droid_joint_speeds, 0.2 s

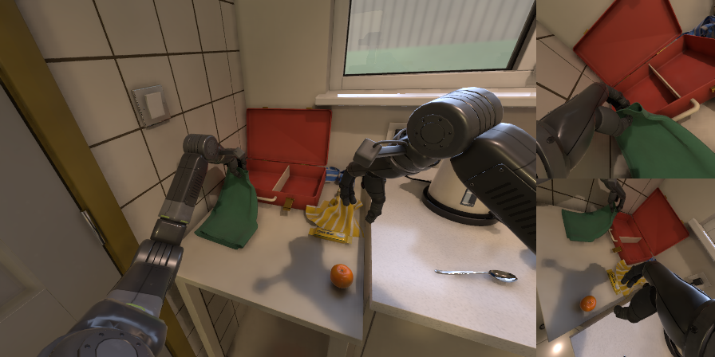R joints 92 -7 -55 73 66 -86 12, 489 181 1053, 0 0 -100, 49 87 0, 46, tips 15 17 124, 24 77 125, 6 78 125, -10 40 66, -21 39 60. L joints 42 52 14 81 38 -78 0, 541 624 965, 23 9 -97, -90 -35 -25, 2, tips 16 -41 122, 23 -58 125, 6 -57 124, -10 -43 56, -22 -42 51. Torso joints 225. Base. Head 42 25. Camera 116 66 1337, 62 61 -50, 67 -74 -7

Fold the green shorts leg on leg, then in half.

[0.00, 0.00, 0.00, 0.00, 0.00, 0.00, 0.00, 0.52, 0.000, 0.000, 0.000, 0.000, 0.000, 0.000, 0.000, 0.000, 0.000, 0.000, 0.000, 0.000, 0.000, 0.000, 0.000, 0.20, -0.05, -0.15, -0.25, -0.08, 0.23, -0.10, 1.00, 0.000, 0.000, 0.000, 0.000, 0.000, 0.000, 0.000, 0.000, 0.000, 0.000, 0.000, 0.000, 0.000, 0.000, 0.000, 0.000, 0.000, 0.000, 0.00, 0.00, 0.00]
